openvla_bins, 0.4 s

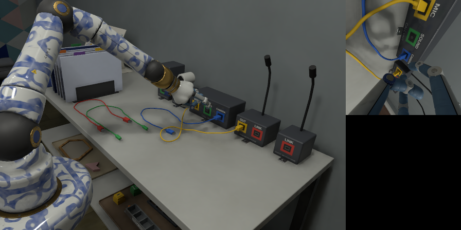R 116 -33 1025, 73 46 51, 60 -78 -16, 31, tips 0 28 103, 18 11 146, -18 11 147. Base. Camera 513, 4 -90 -44

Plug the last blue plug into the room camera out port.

87 126 122 126 221 184 56 128 128 128 128 128 128 128 128 128 128 128 128
